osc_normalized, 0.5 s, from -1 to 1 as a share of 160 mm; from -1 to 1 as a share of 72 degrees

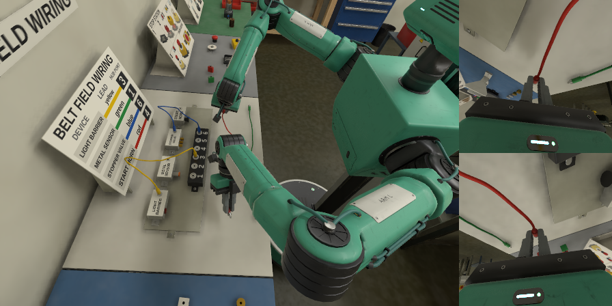R 567 -222 924, 4 -49 -87, 98 -14 12, 11. L 536 238 922, -4 53 -85, -88 -42 -22, 11. Base. Camera 577 526 1591, -5 -61 -79, -100 -2 7

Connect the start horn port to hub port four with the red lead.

[0.117, -0.062, 0.081, 0.139, -0.059, -0.164, 1.00, 0.036, -0.229, 0.076, -0.103, -0.117, 0.241, 1.00, 0.000, 0.000, 0.000]
